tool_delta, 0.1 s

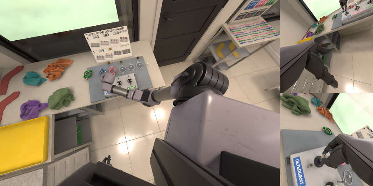R -311 799 358, 1 100 0, -82 1 57, 2, tips 14 34 124, 21 56 126, 5 45 65, -12 42 57, -28 39 52. L -164 709 -249, 0 100 -1, 78 0 -63, 96, tips 15 12 123, 26 -105 124, 5 -106 125, -16 -106 122, -40 -102 103. Base. Camera 1732, 0 95 31, 100 0 0

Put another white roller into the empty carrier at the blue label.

R507504521499500500498t501507498i499493498m500500500r500500500l500500500 L501500500500500500500 B500500500
